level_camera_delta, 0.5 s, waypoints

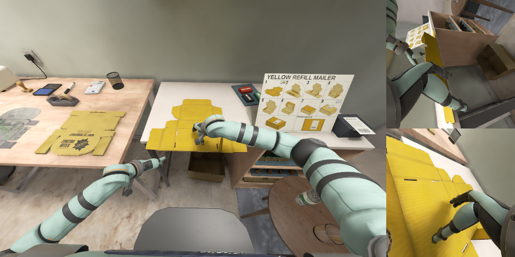R 26 532 391, -1 100 2, -45 -2 89, 80, tips 12 -7 104, 18 86 105, 3 85 106. L -181 567 269, -16 79 59, -96 3 -29, 72, tips 13 3 105, 17 -80 107, 4 -83 105. Base. Head 1 47. Camera 573, 0 77 64, 100 0 0

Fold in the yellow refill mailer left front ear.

R495529494501501500501t500497499i500503499m500504500 L505502501500500500503t500502499i500495498m500499500 B500500500
